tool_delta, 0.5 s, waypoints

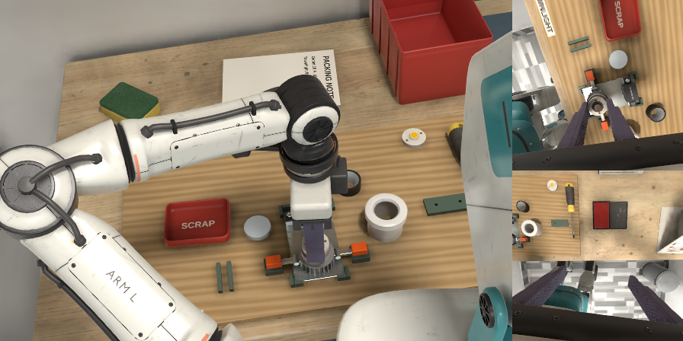R 368 608 493, 0 100 0, 100 0 -6, 128. L -4 801 531, 0 100 0, 2 0 100, 36. Camera 871, -8 77 64, 99 11 0

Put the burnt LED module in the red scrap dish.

R500500500500500500500 L500500505500500500514
